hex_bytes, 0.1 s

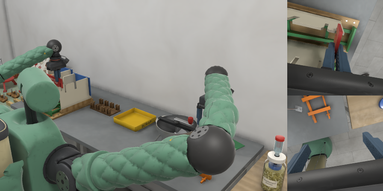R 271 618 1150, 0 100 0, 73 0 -68, 110. L -537 683 1893, 0 100 0, -65 0 -76, 5. Base. Camera 1736, 0 39 92, 100 1 0

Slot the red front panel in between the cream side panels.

8008008008008008000007F680286A800800800FFF800800800
